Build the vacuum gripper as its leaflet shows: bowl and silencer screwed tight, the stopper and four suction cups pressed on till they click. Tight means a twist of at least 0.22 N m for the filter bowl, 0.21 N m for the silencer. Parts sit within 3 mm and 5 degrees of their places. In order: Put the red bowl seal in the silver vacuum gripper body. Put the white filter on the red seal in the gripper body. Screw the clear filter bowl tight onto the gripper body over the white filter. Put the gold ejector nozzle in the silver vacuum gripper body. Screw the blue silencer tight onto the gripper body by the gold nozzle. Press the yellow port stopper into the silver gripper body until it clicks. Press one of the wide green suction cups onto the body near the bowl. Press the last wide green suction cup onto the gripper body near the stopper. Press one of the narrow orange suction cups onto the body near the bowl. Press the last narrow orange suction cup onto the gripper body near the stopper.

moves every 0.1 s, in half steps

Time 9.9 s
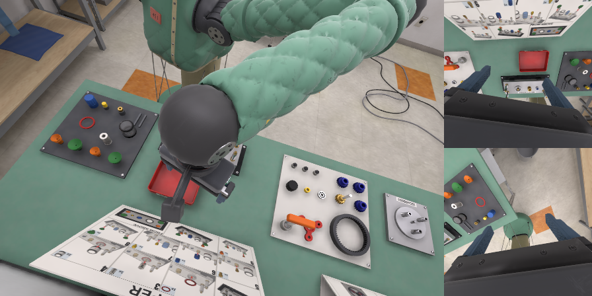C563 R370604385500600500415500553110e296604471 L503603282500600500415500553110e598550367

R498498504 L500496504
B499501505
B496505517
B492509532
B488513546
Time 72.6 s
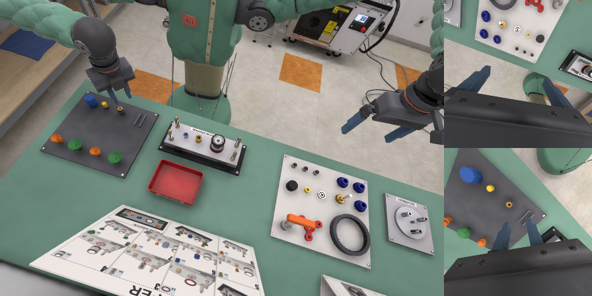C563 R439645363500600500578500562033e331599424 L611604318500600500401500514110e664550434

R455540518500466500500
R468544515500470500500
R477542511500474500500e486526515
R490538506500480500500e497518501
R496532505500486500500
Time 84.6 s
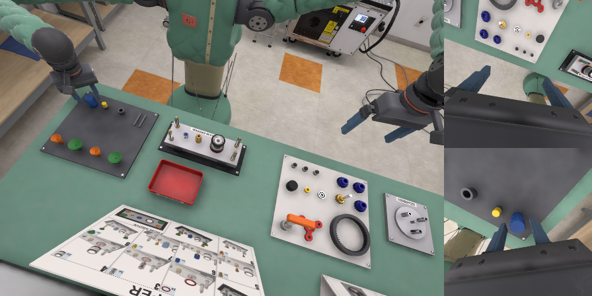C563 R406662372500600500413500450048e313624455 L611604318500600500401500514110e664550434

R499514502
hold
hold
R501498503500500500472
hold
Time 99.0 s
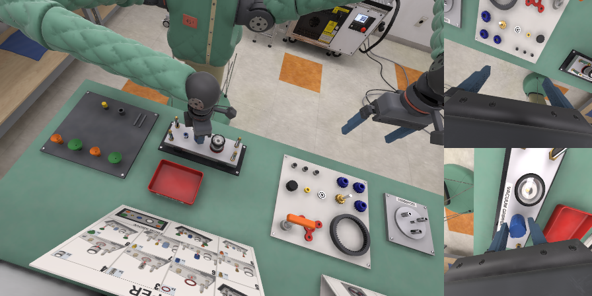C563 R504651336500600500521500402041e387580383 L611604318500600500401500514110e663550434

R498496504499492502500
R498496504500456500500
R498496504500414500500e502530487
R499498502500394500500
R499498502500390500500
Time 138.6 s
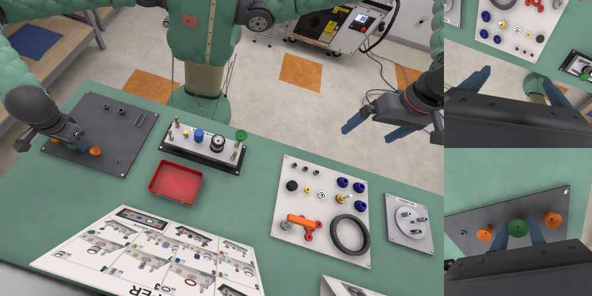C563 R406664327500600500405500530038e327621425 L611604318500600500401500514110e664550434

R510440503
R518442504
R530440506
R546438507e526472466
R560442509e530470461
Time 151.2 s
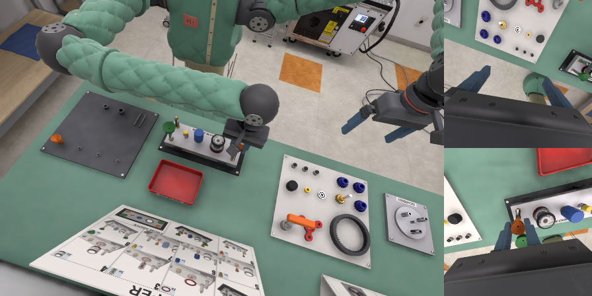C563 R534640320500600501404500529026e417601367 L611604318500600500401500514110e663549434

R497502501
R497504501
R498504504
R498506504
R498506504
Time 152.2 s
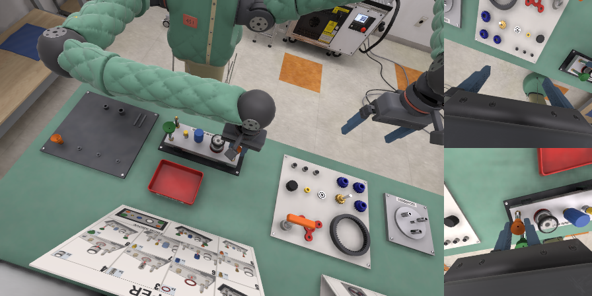C563 R534644320500600500404500529026e417603367 L611604318500600500401500514110e663549434

hold
hold
hold
R499502502
R499496502
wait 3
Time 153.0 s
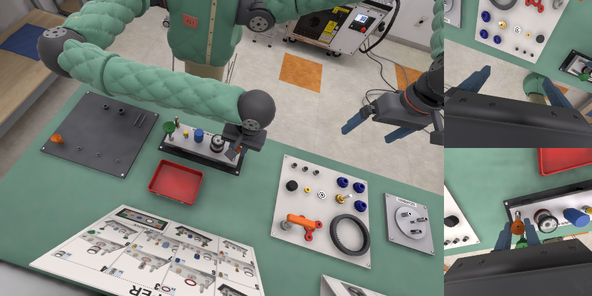C563 R534644320500600501404500529026e417603367 L611604318500600500401500514110e663549434

R499496502500500500514
R499496502500500500513
hold
R498496504
hold
hold
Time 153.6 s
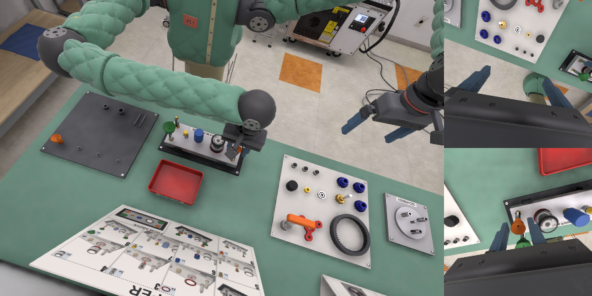C563 R534644320500600501404500529039e417603367 L611604318500600500401500514110e663549434

hold
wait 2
R496476503
R489454504
R478448505
R466454506
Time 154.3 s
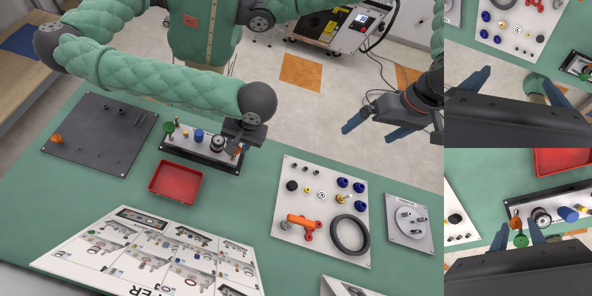C563 R532638320500600501404500529039e415600368 L611604318500600500401500514110e663549434

R453460506
R438466508
R420476508
R408484510e432502520
R396496511e423506525
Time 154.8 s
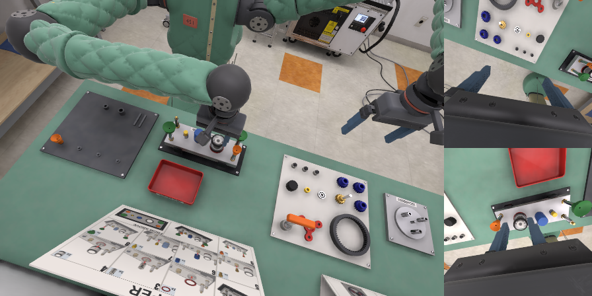C563 R517630322500600500404500529039e400597372 L611604318500600500401500514110e663549434

R389506512500500500505
R389512512
R389514512
R387514512501502503497
R387514513
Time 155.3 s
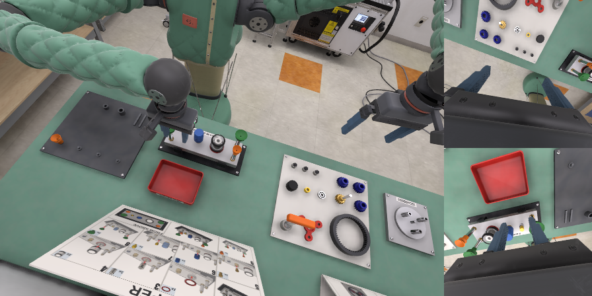C563 R485634324500600500404500529041e375601383 L611604318500600500401500514110e664550434

R387514513e422520546
R387514513500500500500e422522551
R389512512e428520552
R390514511
R389514512500500500504
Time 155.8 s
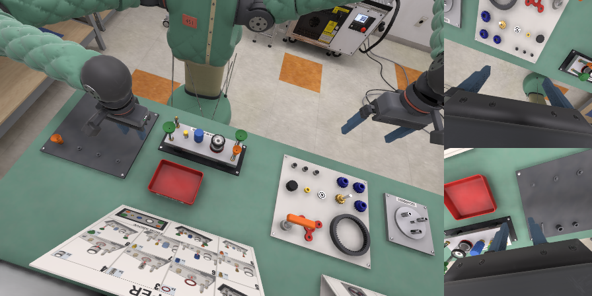C563 R458637327500600500405500530041e353606398 L611604318500600500401500514110e664550434

R389514512
R387514512
R387514512e444518559
R389514512e449514559
R391512513
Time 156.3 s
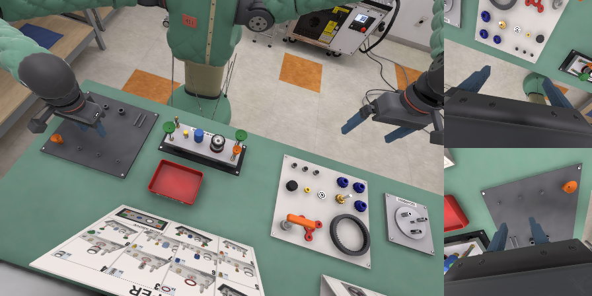C563 R428642329500600500405500530045e335611415 L611604318500600500401500514110e664550434

R392516512
R393522510502500501503
R406528510
R420530510499500502496e473518542
R436532509e479516534
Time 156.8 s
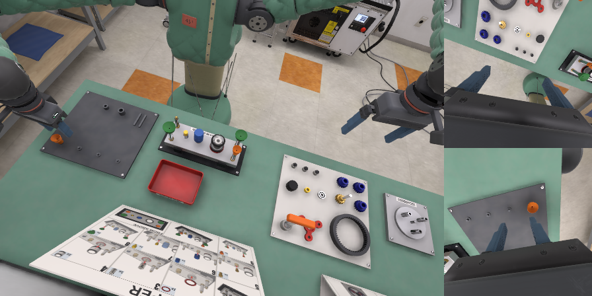C563 R399649331500600501405500530048e324616431 L611604318500600500401500514110e664550434

R449530508e486512524
R464528505
R477522502
R489518504
R496510503
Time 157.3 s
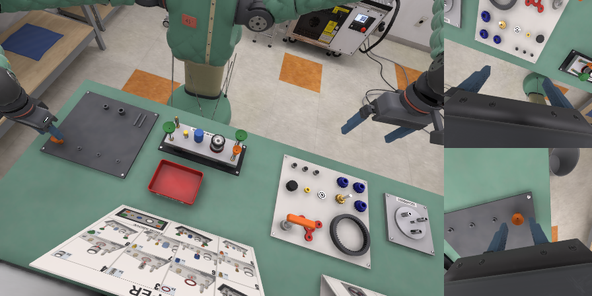C563 R391657332500600500405499530044e321619436 L611604318500600500401500514110e664550434

R499504502
hold
hold
R499508502
R499520502
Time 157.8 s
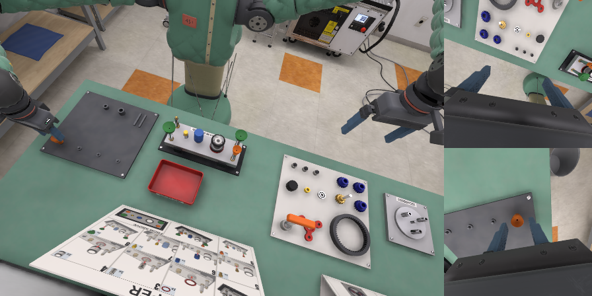C563 R391659332499600500405499530044e321619436 L611604318500600500401500514110e664550434

R499528502
R500528500499500497500
R500522500
R499512502
hold
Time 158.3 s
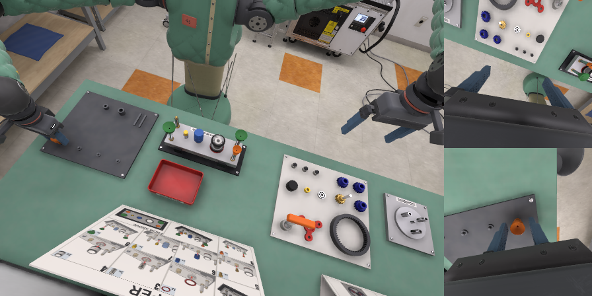C563 R391665332500600500405500530044e321622437 L611604318500600500401500514110e664550434

hold
R499498502500500500471
hold
hold
hold
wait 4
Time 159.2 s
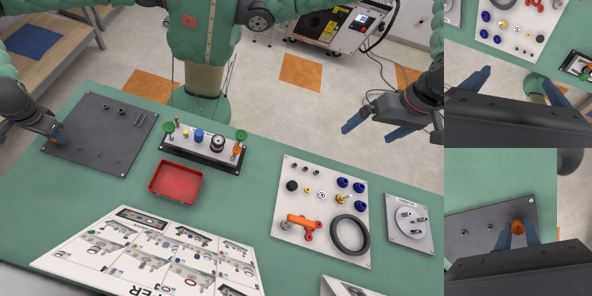C563 R391665332500600500405500530026e321622437 L611604318500600500401500514110e664550434

R501474503
R504452502
R510440503
R520440505
R534436508
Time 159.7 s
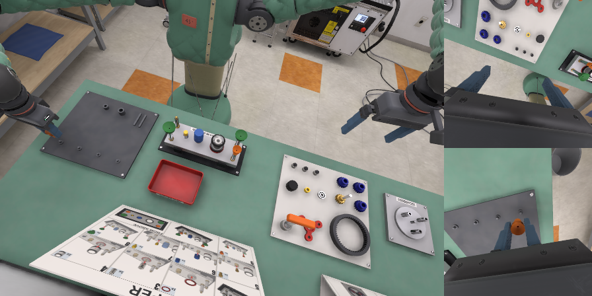C563 R394653332500600500405500530026e322619435 L611603318500600500401500514110e664550434

R546438511e521470466
R561442512
R575446515
R589458519
R597468521
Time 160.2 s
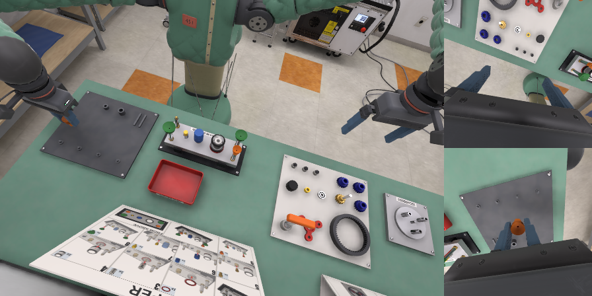C563 R413640336500600500405500530026e327612427 L611604318500600500401500514110e664550434

R604474520
R606476521e546482438
R604476520e547478441
R607476523e552478439
R607478523e559482435
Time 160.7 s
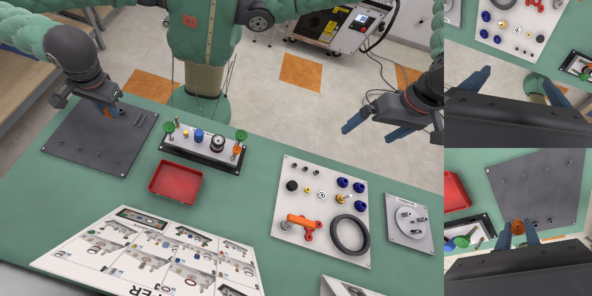C563 R439634341500600500405500530026e338606412 L611604318500600500401500514110e664550434

R606478521e560482436
R604478520e561482439
R603480522e565482441
R599488522
R591496518
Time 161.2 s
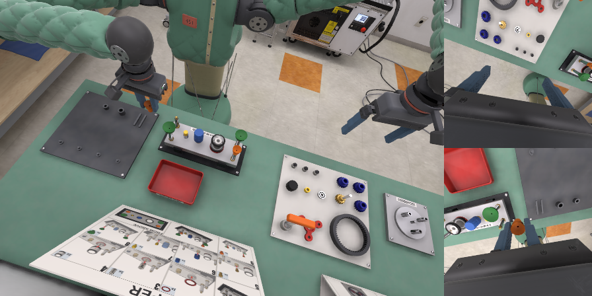C563 R469630346500600500405500530026e355600398 L611604318500600500401500514110e663550434

R575508515
R564516514
R549520513
R537524511
R523526507e520514483
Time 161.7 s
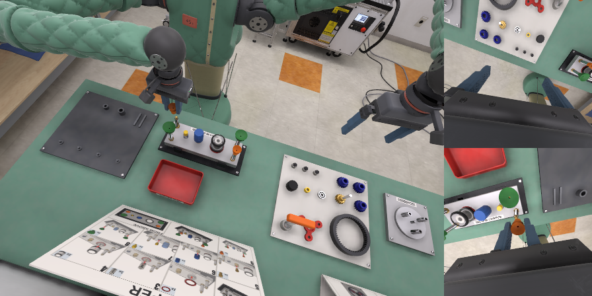C563 R484636349500600500405500530026e365601389 L611604318500600500401500514110e663550434

R511524505e512510490
R503518504e508510493
R499512502e505514494
hold
hold
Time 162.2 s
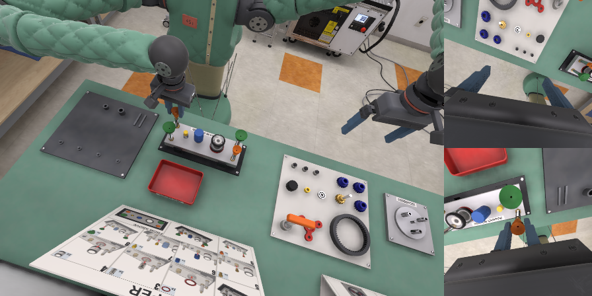C563 R485640349500600500405500530026e366602388 L611604318500600500401500514110e663550434

hold
hold
R498502504
R498506504
R498506504
R498504504
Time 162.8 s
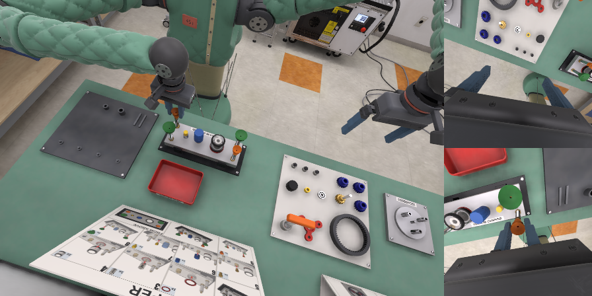C563 R485641349500600500405500530026e366603388 L611604318500600500401500514110e663550434

R498506504
R498508504
R498508504
R499512502
R499518502
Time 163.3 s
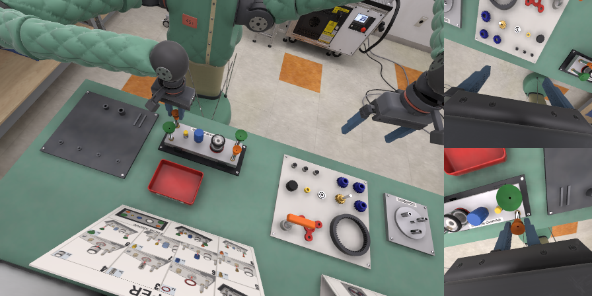C563 R485644349500600500405500530026e366604388 L611604318500600500401500514110e663550434

R499514502
hold
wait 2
R498500504
R498494504
hold
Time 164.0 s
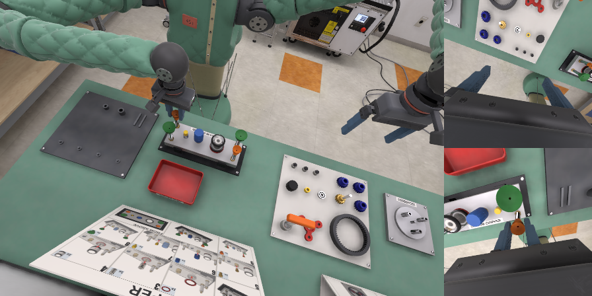C563 R485644349500600500405500530026e366605388 L611604317500600500401500514110e663550434

R498492504
hold
hold
R498492504500500500514
R498492504500500500513
hold
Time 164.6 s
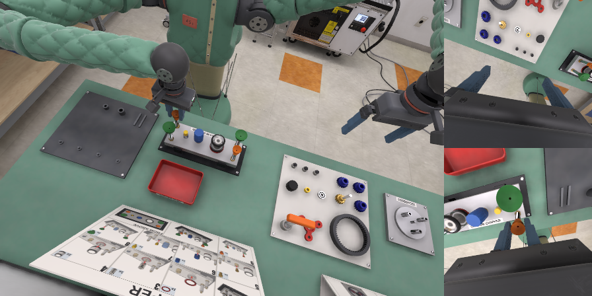C563 R485644349500600500405500530036e366604388 L611604318500600500401500514110e663550434

hold
hold
hold
hold
R499476502
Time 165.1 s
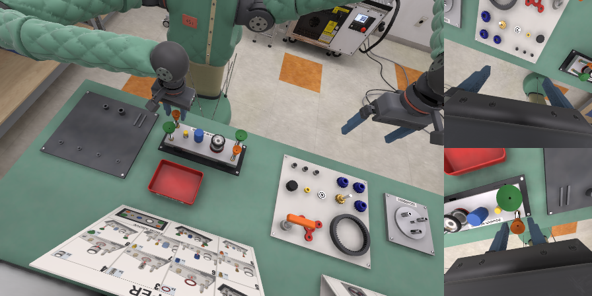C563 R485643349500600501405500530039e366604388 L611604318500600500401500514110e663550434

R499450502498500499509
R506434496
R513430491500500500528
R525424481e542460483
R535424475500500500522
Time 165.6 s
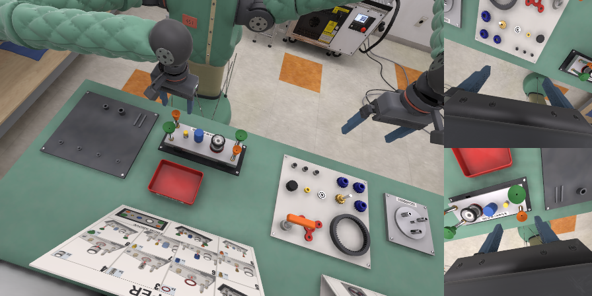C563 R488628347500600500405500530067e371596387 L611604318500600500401500514110e663550434

R542428469e557452479
R542442469500500500517e555438487
R538458472e550450489
R531470477498500499505e545472486
R521482484
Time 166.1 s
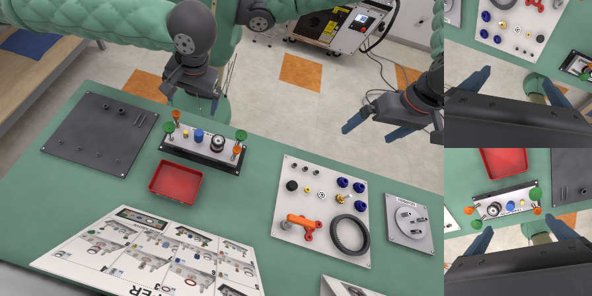C563 R499614339500600501405500530110e383582384 L611604318500600500401500514110e663550434

R512488490
R504494497
hold
hold
hold
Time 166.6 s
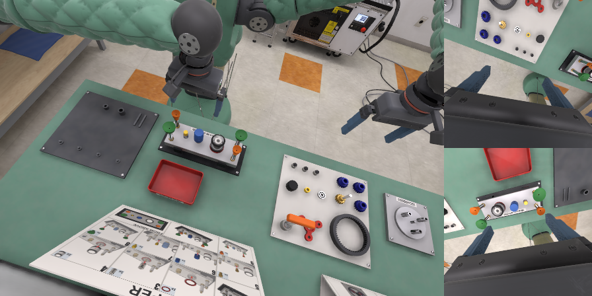C563 R500613337500600500405500530110e385582383 L611604318500600500401500514110e663549434

hold
hold
hold
hold
hold
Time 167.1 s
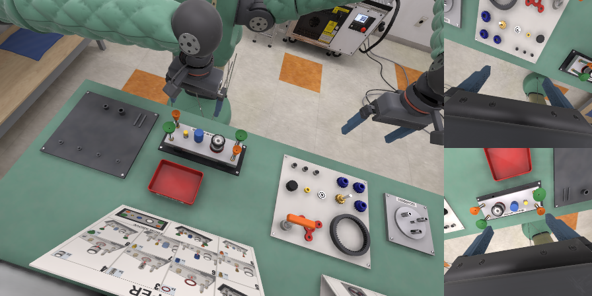C563 R500613337500600500405500530110e385582383 L611604318500600500401500514110e663549434

hold
hold
hold
hold
hold
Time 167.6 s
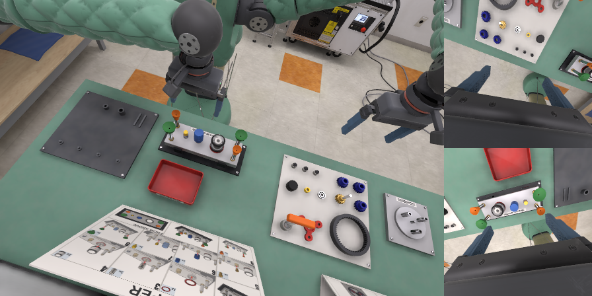C563 R500613337500600500405500530110e385582383 L611604318500600500401500514110e663549434

done
